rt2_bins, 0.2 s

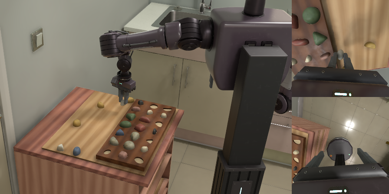R 373 -44 983, 0 0 -100, 0 -100 0, 110. L 402 441 880, 0 0 -100, 64 77 0, 21. Base. Camera -1308 551 1915, 85 -11 -51, -10 -99 5

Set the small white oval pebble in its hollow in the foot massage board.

0 128 128 128 128 128 128 0 91 137 131 128 128 128 218 128 128 128
